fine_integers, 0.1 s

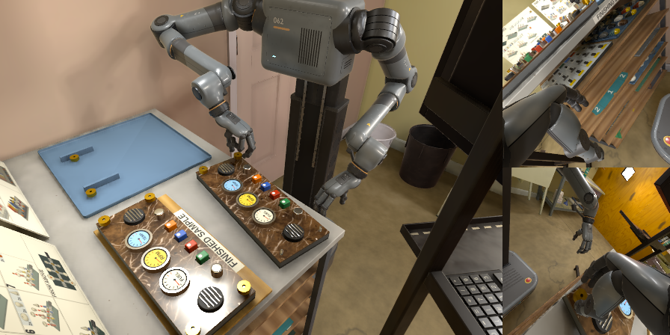R 369 -39 944, 2 -1 -100, -16 99 -1, 34, tips 17 20 123, 26 71 124, 6 71 124, -13 42 61. L 252 250 782, 0 0 -100, -87 50 0, 80, tips 17 2 123, 28 -94 124, 6 -95 125, -17 -96 121. Base. Camera 1061 502 1533, -65 -46 -60, -59 81 1
36894,-3911,94365,-2504,31121,-134,3437,1682,2012,12347,2569,7070,12433,560,7128,12392,-1335,4174,6135,25204,25037,78184,15713,-27168,44,7982,1659,151,12342,2794,-9442,12448,560,-9519,12463,-1696,-9563,12111,0,0,0

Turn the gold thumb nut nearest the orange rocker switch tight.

36752,-4052,94455,-9734,29780,-56,3404,1684,2133,12354,2627,7214,12507,560,7151,12489,-1335,4074,6635,25189,25059,78190,15711,-27167,55,8025,1616,138,12345,2791,-9446,12446,560,-9455,12464,-1649,-9550,12111,-2,0,2
